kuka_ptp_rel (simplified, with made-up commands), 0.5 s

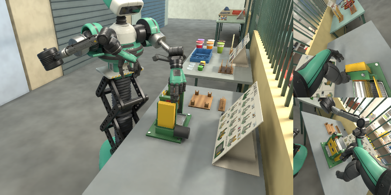R joints 66 71 -43 113 109 -81 -29, 415 -223 333, -1 0 -100, 35 94 0, 42, tips 15 18 124, 24 76 126, 6 76 125, -10 41 66, -21 39 59. L joints 64 6 -50 77 43 -78 11, 570 -75 230, 0 1 -100, -77 64 1, 59, tips 19 -10 125, 24 -84 125, 6 -84 125, -10 -40 66, -21 -39 60. Torso joints 313. Base. Camera 1243 -782 706, -70 56 -44, 63 78 -1

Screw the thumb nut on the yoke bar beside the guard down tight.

R: PTP_REL {A1 -0.13, A2 0.32, A3 0.10, A4 0.16, A5 0.21, A6 0.12, A7 -0.13}
R: GRIP(42.6)
L: PTP_REL {A1 -0.09, A2 1.34, A3 0.20, A4 4.85, A5 -7.21, A6 -5.43, A7 13.92}
L: GRIP(57.7)
L: SET_thumb({thumb_x -1.4, thumb_y 2.6, thumb_z -0.1})
L: SET_index({index_x 0.1, index_y 4.4, index_z -0.6})
L: SET_middle({middle_x 0.0, middle_y 5.9, middle_z -0.6})
SET_base({forward -0.3, left -0.1, turn_left -0.01})
